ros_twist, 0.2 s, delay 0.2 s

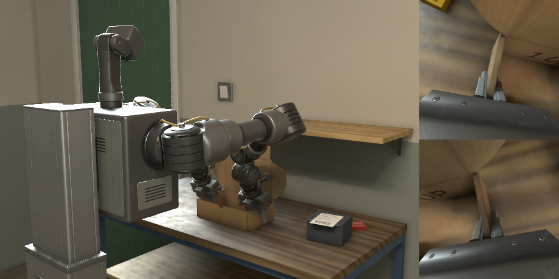R 608 -106 28, 47 0 -88, 0 -100 0, 9. L 611 129 29, 47 1 -88, 0 -100 -1, 9. Base. Camera -758 -1097 598, 73 66 -17, 67 -74 -1

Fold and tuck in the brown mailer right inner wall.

right_twist: {linear: {x: 0.000, y: 0.000, z: 0.000}, angular: {x: 0.00, y: 0.00, z: 0.00}}
right_gripper: {position: 0.007}
left_twist: {linear: {x: 0.000, y: 0.000, z: 0.000}, angular: {x: 0.00, y: 0.00, z: 0.00}}
left_gripper: {position: 0.008}
cmd_vel: {linear: {x: 0.000, y: 0.000}, angular: {z: 0.00}}
